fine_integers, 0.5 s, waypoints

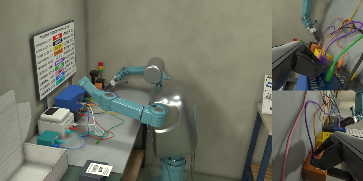R 639 -457 43, 75 3 -66, 1 100 5, 5, tips 15 33 124, 15 60 126, 7 45 65. L 674 -123 123, 40 -27 -88, 26 95 -17, 0, tips 26 -38 123, 15 -61 126, 6 -45 63. Base. Camera -3 1637 974, 16 -90 -40, -98 -19 4
63897,-45661,4251,342,22892,527,466,1489,3288,12422,1543,6025,12605,652,4484,6502,67395,-12334,12299,3012,26614,-3181,0,2560,-3837,12271,1540,-6088,12559,648,-4491,6318,0,0,0

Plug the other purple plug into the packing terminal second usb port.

63994,-45656,4201,340,22903,531,0,1584,4041,12209,1650,5278,12394,643,4488,6522,68207,-12035,12005,3019,26528,-3161,0,2010,-7163,10484,2344,-2298,10431,651,-4501,6363,5,-2,1
